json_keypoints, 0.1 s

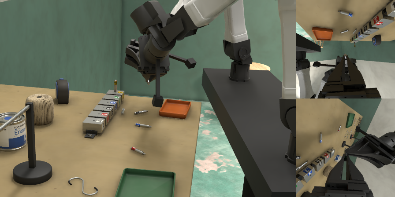R 375 -37 134, 35 88 -32, -6 37 93, 7. L 376 -9 132, 15 -85 -51, 99 17 1, 7. Camera 419 1121 461, -4 -95 -32, -100 2 4
{"right": {"points": [332.7, -142.1, 173.1, 375.8, -41.7, 121.6, 374.1, -31.7, 146.7]}, "left": {"points": [357.9, 92.6, 193.8, 389.0, -6.5, 132.3, 362.8, -11.1, 132.2]}}

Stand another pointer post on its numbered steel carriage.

{"right": {"points": [332.6, -142.2, 172.9, 375.5, -40.5, 124.7, 374.2, -33.1, 143.2]}, "left": {"points": [358.2, 93.2, 193.5, 396.9, -4.6, 132.1, 355.7, -11.8, 131.7]}}
